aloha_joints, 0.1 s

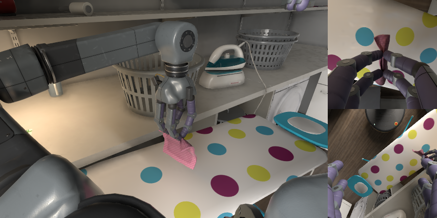R joints 159 28 -107 92 150 -106 -26, 449 -53 465, 0 0 -100, 0 100 0, 151, tips 22 -87 176, 22 87 176, -22 87 176, -22 -87 176. L joints 114 69 -104 110 -79 95 4, 511 252 121, 0 0 -100, 81 -59 0, 0, tips 22 10 176, 22 -9 177, -22 -7 177, -22 11 176. Torso joints 595. Camera 15 187 464, 86 17 -47, 19 -98 -1
[1.993, 1.210, -1.815, 1.923, -1.380, 1.663, 0.075, 0.00, 0.022, 0.010, 0.176, 0.022, -0.009, 0.177, -0.022, -0.007, 0.177, -0.022, 0.011, 0.176, 2.769, 0.492, -1.870, 1.610, 2.622, -1.855, -0.460, 1.00, 0.022, -0.087, 0.176, 0.022, 0.087, 0.176, -0.022, 0.087, 0.176, -0.022, -0.087, 0.176, 0.595]

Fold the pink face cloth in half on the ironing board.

[1.993, 1.210, -1.815, 1.923, -1.380, 1.663, 0.075, 0.00, 0.022, -0.005, 0.170, 0.022, 0.013, 0.166, -0.022, 0.014, 0.167, -0.022, -0.009, 0.167, 2.769, 0.491, -1.870, 1.610, 2.622, -1.855, -0.460, 1.00, 0.022, -0.087, 0.176, 0.022, 0.087, 0.176, -0.022, 0.087, 0.176, -0.022, -0.087, 0.176, 0.595]
